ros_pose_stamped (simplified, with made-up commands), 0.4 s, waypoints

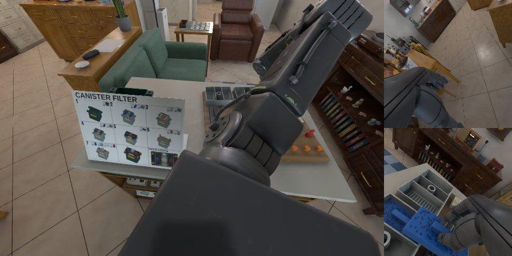R 16 -774 942, 11 -10 -99, -89 -46 -6, 7, tips 12 29 104, 19 48 105, 6 49 105, -8 34 48, -18 35 43. L 514 241 1244, 0 0 -100, -100 0 0, 81, tips 13 10 103, 18 -89 104, 3 -90 105, -11 -90 102, -24 -88 86. Base. Head -63 52. Camera 86 -69 1404, 28 -55 -78, -89 -45 0
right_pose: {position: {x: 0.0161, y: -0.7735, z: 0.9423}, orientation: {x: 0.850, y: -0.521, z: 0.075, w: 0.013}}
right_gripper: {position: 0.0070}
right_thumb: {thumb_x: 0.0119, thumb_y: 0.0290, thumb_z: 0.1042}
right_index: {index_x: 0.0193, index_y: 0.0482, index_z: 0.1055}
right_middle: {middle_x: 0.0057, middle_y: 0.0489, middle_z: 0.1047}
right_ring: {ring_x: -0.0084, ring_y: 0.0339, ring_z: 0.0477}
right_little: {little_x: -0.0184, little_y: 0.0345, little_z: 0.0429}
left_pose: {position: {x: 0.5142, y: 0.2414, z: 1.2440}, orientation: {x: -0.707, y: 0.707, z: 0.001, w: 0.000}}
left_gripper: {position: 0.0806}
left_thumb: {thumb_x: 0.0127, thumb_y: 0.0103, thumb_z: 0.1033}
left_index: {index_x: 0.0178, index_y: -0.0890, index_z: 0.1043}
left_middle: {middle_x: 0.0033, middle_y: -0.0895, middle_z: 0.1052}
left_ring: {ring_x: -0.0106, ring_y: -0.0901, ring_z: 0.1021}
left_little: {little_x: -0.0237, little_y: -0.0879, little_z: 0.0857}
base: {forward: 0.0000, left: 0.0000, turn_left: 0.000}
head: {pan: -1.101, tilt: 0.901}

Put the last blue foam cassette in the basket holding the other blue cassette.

right_pose: {position: {x: 0.1144, y: -0.7956, z: 0.9426}, orientation: {x: 0.850, y: -0.520, z: 0.083, w: 0.010}}
right_gripper: {position: 0.0000}
right_thumb: {thumb_x: 0.0141, thumb_y: 0.0463, thumb_z: 0.0980}
right_index: {index_x: 0.0177, index_y: 0.0383, index_z: 0.1018}
right_middle: {middle_x: 0.0049, middle_y: 0.0409, middle_z: 0.1010}
right_ring: {ring_x: -0.0084, ring_y: 0.0341, ring_z: 0.0475}
right_little: {little_x: -0.0181, little_y: 0.0346, little_z: 0.0427}
left_pose: {position: {x: 0.5141, y: 0.2423, z: 1.2439}, orientation: {x: -0.707, y: 0.707, z: 0.000, w: 0.000}}
base: {forward: 0.0000, left: 0.0000, turn_left: 0.001}
head: {pan: -1.099, tilt: 0.901}
